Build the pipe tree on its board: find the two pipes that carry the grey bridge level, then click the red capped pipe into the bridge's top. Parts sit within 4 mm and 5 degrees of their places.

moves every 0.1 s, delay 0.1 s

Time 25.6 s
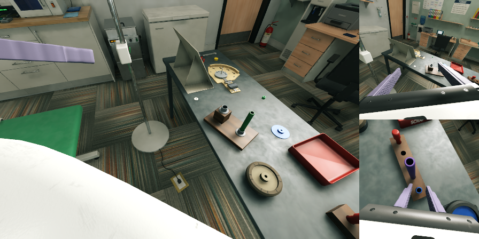C551 R657625203507592539598500481046e595535137 L445536326567539563574472439128e391584283

R500507500
hold
hold
hold
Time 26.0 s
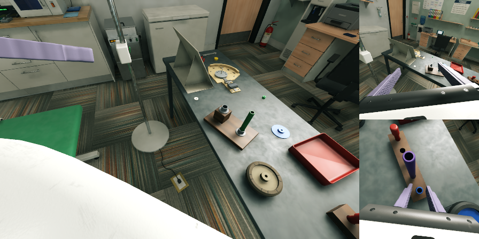C551 R657629203507592539598500481046e596536138 L445535326567539563574472439128e391584283

R500500500500500500460
R500500500500500500460
R500500500500500500460
R500500500500500500460
R500500500500500500479
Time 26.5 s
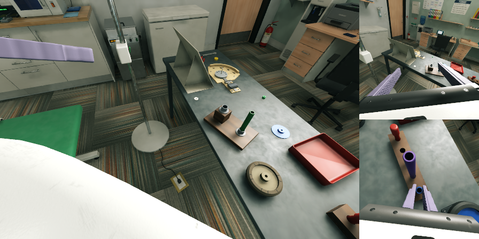C551 R657629203507592539598500481020e596536138 L445535326567539563574472439128e391584283

hold
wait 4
R500490500
R500478500
R498465501
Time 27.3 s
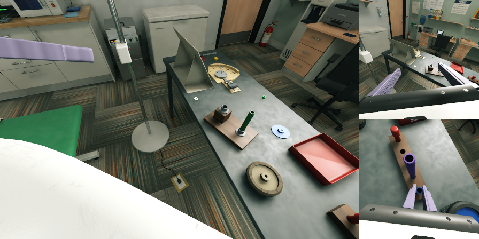C551 R657624203508592539598500481020e595535137 L445535326567539563574472439128e391584283

R496456502
R491448506e489489494
R485443511e488489494
R478444517e489489495
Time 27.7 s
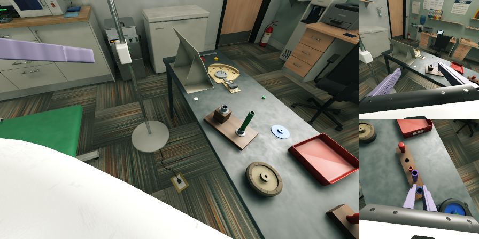C551 R654606205508592539598500481020e591531135 L445536326567539563574472439128e391584283

R471448522
R466453527
R463458531
R461463535
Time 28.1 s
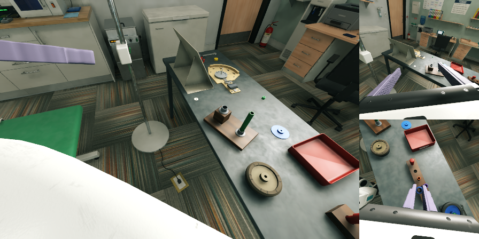C551 R640582217508592538598499481020e586524133 L445536326567539563574472439128e391585283

R459468539e511494507
R458473542e519497511
R458477543
R459480545
